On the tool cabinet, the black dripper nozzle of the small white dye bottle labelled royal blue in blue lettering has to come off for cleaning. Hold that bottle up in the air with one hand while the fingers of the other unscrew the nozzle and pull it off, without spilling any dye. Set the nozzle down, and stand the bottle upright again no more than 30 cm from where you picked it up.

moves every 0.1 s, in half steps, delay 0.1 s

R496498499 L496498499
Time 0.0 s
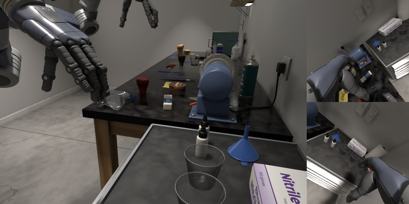C520 R464523343500600500596500471096t515488623i521606624m504606625r487607622l472604602e398522390 L485496451500600500404500529096t515512623i521394624m504394625r487393622l472396602e423495506

hold
Li501500500r500511501l500502501
Li502500500m501500500r500542494l502524507
Li502500500m502500500r502563467l506554496
Lr503550448l507561468
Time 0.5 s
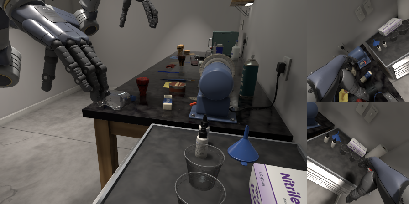C520 R464523343500600500596500471096t515488623i521606624m504606625r487607622l472604602e398522390 L485496451500600500404500529096t515512623i523395624m505394625r488438613l474424609e423495506

Ll505538455
Ll501511465
Ll500500486
Rt500501500i500499500m500499500r500499500 Lt500499500i500502501m500501500r500499495l500499494
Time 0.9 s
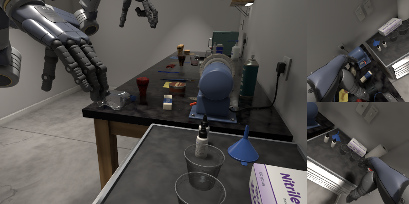C520 R464523343500600500596500471096t515488623i521606624m504606625r487607622l472604602e398522390 L485496451500600500404500529096t515512623i523394624m506394625r490460571l478462563e423495506

R496502499505500497500t500509501i500491501m500491500r500491500l500493504 L503504488t500491501i500512501m500509500
R491504502512502493500t500512501i500487501m500488500r500488500l500491505 L512512474t500489501i500514501m500512500
R486508504524502488500t500515501i500486501m500488500r500488500l501491504 L524522455500502500500t500485501i501511500m500512500r500500499
R483512508534502485500t500513500i500488500m500488500r500488500l501490504 L535532437500504500500t500487500i501510499m500512500
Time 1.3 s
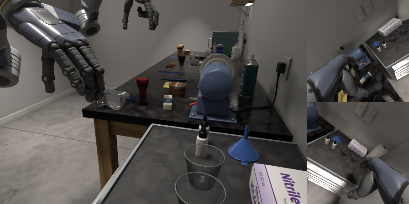C520 R463524345505599510595498470078t515500624i521592626m504595625r488595622l472596607e398522390 L488499446499600500404500529078t515500624i523409626m506405625r490459566l478461560e426495503

R481516509539504482500t500512500i500489500m500488500r500488500l500492502 L542540423501506498500t500487500i500511500m500512500
R480518511544504480500t500506500i500496500m500494500r500495500l500491502 L546544416501504498500t500486500i500512500m500512500e547506454
R478518512546504478500t500504500i500496500m500495500r500495500 L549546414500504500500t500489500i500507500m500512500e546506451
R478518512546504480500t500503500i500498500m500499500l500497500 L549546414501506498500t500497500i500505500m500505500e546510445
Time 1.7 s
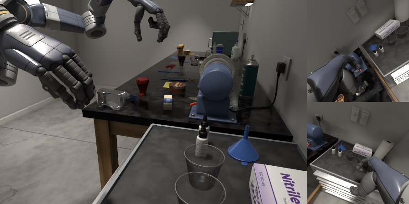C520 R459528348520589541594494466058t515511624i521583626m504584625r488585622l472585610e394522393 L499509428499600500405499533048t515484624i524422625m506421625r490460566l478461560e437497493

R478520512544504480500t500512499i500494499m500497499 L549546414t500498500i500504500m500505500e542514442
R480520513544504480500t500503500i500498500m500498500 L550546415499504498500i500502500m500502500e542508435
R479520515546504480500t500497500i500501500 L550546415498504499500t501486498i499506499m500507498r500500498l501499498
R479522515546504478500 L550546415498504499500t500496500i500502500m500502500r500500499l500499500
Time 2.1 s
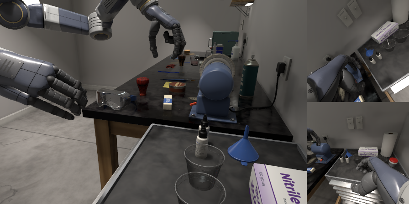C520 R456531353534566567592493461050t515516624i521580625m504582625r488582622l472584609e391521397 L511520410499600500407499536039t515480624i524426625m506426625r490460566l479461559e446499479

R479522515544504478500e496482513 L549548414501506498500t501488498i500507499m500506499r500500498l500499498
R479522515544504480500t500499500 L549550414t499506501i500498501m501498501r500500501l500500501
R479522515546504480500 L547554418499504498500
R479522515546504480500 L546560422
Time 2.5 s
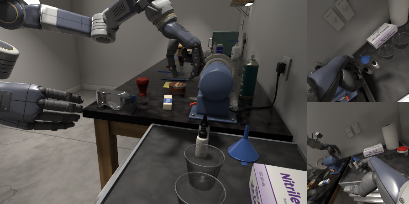C520 R452535357545533583589492455054t515512624i521581625m504581625r488582622l472584609e390517399 L522531391499600500408499540036t515478624i523427626m506427625r490460566l479461559e452501462

R480522517544504480500e489508503 L541564431499502498500t500503500m500498500e513508422
R482520518541504481500e470528504 L537564440
R484516512534504485500e467532505 L526554456
R489512509524502488500e472526502 L515540471
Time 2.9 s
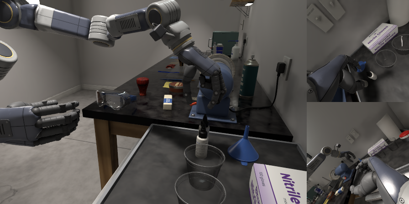C520 R449538360550501587587495450054t515512624i521581625m504581625r488582622l472584609e385521400 L531545378500600500409500541040t515481624i523426626m507425625r490460566l479461560e454503446

R492506506514500494500e481518501 L508522486
L501508496
L498500499500500500500
hold
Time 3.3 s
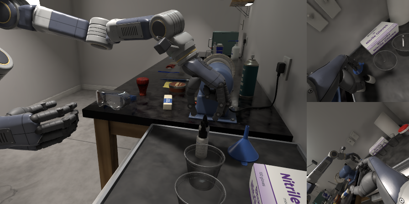C520 R448539361550494586586495450054t515512624i521581625m504581625r488582622l472584609e383523401 L532549376500600500409500541040t515481624i523426626m507425625r490460566l479461560e454504443

R498500499
L496498499
hold
R496498499 L494496498
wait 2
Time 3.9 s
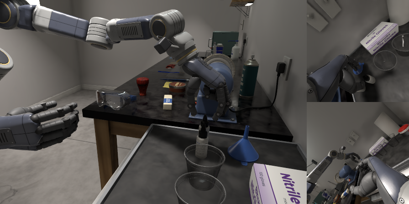C520 R448539361550494586586495450054t515512624i521581625m504581625r488582622l472584609e383523401 L532548376500600500409500541040t515481624i523426626m507425625r490460566l479461560e454504443

L496502501
L496518501
L498538501
L498550501
